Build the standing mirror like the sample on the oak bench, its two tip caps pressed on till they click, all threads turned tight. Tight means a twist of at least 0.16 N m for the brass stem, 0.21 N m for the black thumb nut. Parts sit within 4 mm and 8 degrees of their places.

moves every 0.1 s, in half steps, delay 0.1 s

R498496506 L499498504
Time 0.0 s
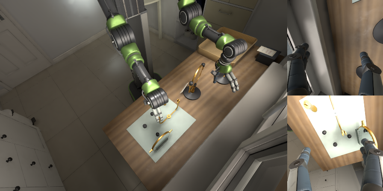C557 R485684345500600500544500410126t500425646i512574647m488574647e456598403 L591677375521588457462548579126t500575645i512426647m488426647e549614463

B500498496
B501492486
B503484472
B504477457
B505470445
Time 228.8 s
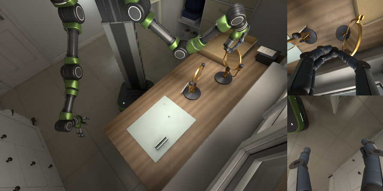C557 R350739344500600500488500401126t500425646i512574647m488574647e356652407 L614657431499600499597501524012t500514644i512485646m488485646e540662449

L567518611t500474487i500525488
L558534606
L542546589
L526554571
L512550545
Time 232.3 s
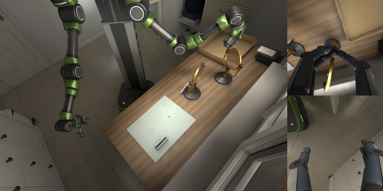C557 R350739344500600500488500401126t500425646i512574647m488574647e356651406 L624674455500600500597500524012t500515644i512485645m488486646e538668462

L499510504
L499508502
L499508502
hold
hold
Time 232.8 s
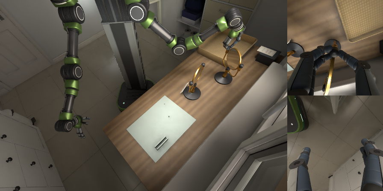C557 R350739344500600500488500401126t500425646i512574647m488574647e356651406 L624677455500600500597500524012t500515644i512485645m488486646e537669462

hold
hold
L497504503
L497510503
L497514503
L497520501
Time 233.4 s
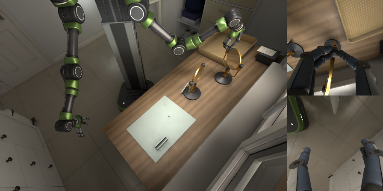C557 R350739344500600500488500401126t500425646i512574647m488574647e356651406 L624677455500600500597500524012t500515644i512486645m488487646e536670462

L497524501
L497526501
L499528502t500471483i500521491m500522490
L499530502
L499532502
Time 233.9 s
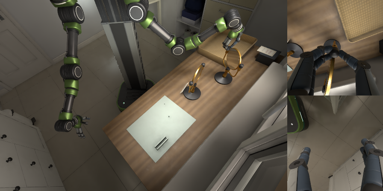C557 R350740344500600500488500401126t500425646i512574647m488574647e356651406 L624678455501600500597499524012t500515644i512486645m488487645e536670462

L497530501
hold
L497532503
hold
hold
hold
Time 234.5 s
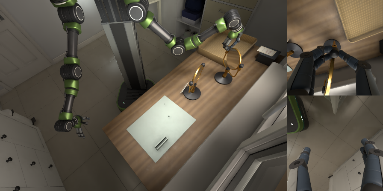C557 R350740344500600500488500401126t500425646i512574647m488574647e356651406 L624678455501600500597499524012t500515643i512485645m488487645e536670462

L497524503
L497518503
L497510503
L497504503
L497498503
L497492503
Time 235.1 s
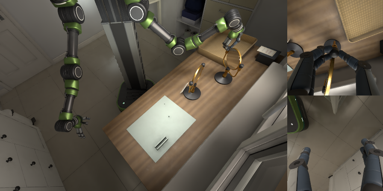C557 R350739344500600500488500401126t500425646i512574647m488574647e356652406 L624678455500600500597500524012t500515643i512485645m488486645e537670462

hold
hold
hold
Lt500485494i500512496m500512496
Lt500499500i500501500m500501500
Lt500501500i500499500m500499500
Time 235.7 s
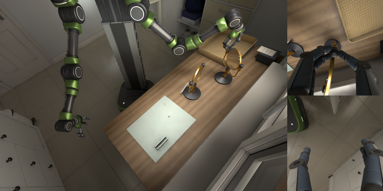C557 R350739344500600500488500401126t500425646i512574647m488574647e356652406 L624677455499600500597501524014t500516644i512485646m488486646e537669462

Lt500502500i500497500m500497500
L499496504t500502499i500496499m500497499
Lt500507500i500492500m500491500
Lt500509501m500490500
Lt500506501i500494501m500493500
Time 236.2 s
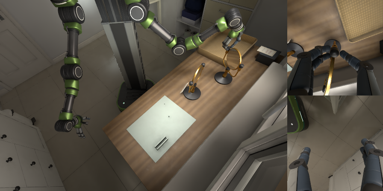C557 R350739344500600500488500401126t500425646i512574647m488574647e356651406 L624677455500600500597500524029t500524644i512477646m488477646e537669462

Lt500503501m500497500
hold
L497488501
L497474503
L496456505
L492444510500498500500
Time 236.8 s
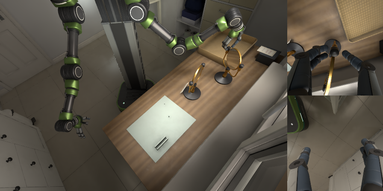C557 R350739344500600500488500401126t500425646i512574647m488574647e356651406 L624675455500600500597500524035t500527645i512475646m488474646e538668462

L477440524500494500500
L457442544500490500500
L435448564501488498500
L418460581500486500500
L412474585500484500500
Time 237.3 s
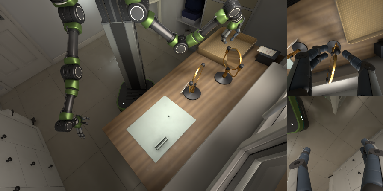C557 R350739344500600500488500401126t500425646i512574647m488574647e356651406 L615662464501600501595499531035t500527645i512474646m488474646e538669466

L418486581500484500500
L434498566500488500500
L453510547500492500500
L471514528499496502500
L486510514
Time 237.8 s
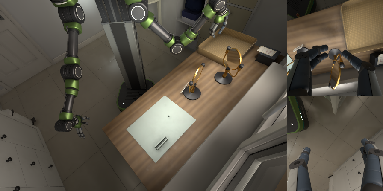C557 R350739344500600500488500401126t500425646i512574647m488574647e356651406 L602661477501600500592499538035t500527645i512474646m488474646e532674472

hold
hold
hold
hold
hold
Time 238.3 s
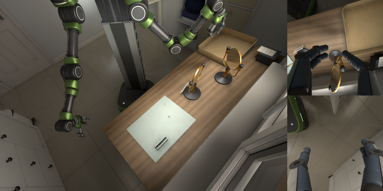C557 R350739344500600500488500401126t500425646i512574647m488574647e356651406 L601663478501600500592499539035t500527645i512474646m488474646e531675472

hold
hold
hold
hold
hold
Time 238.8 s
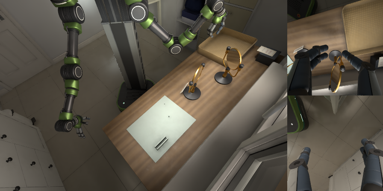C557 R350739344500600500488500401126t500425646i512574647m488574647e356651406 L601663478501600500592499539035t500527645i512474646m488474646e531674472

hold
hold
L497498503
done
